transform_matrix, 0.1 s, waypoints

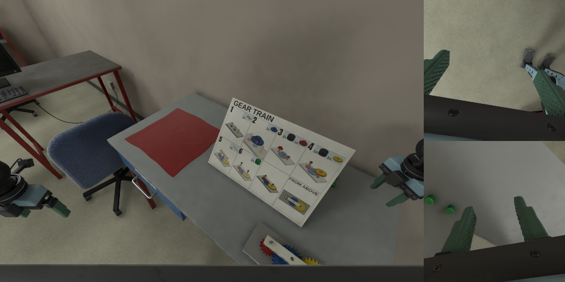R 390 -537 919, -1 1 -100, -99 -17 0, 51. L 334 494 909, -1 0 -100, 0 -100 0, 110. Base. Head 0 45. Camera 117 1 1428, 71 0 -71, 0 -100 0
right matrix: 0.165 -0.986 -0.006 0.390 -0.986 -0.165 0.006 -0.537 -0.007 0.005 -1.000 0.919; gripper: 0.051
left matrix: 1.000 0.000 -0.006 0.334 0.000 -1.000 0.003 0.494 -0.006 -0.003 -1.000 0.909; gripper: 0.110
base: 0.000 0.000 0.000
head: 0.001 0.787

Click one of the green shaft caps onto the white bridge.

right matrix: 0.164 -0.987 -0.001 0.436 -0.986 -0.164 0.011 -0.528 -0.011 -0.001 -1.000 0.907
left matrix: 1.000 0.000 0.000 0.334 0.000 -1.000 0.000 0.494 0.000 0.000 -1.000 0.909
base: 0.000 -0.001 0.001
head: 0.005 0.786
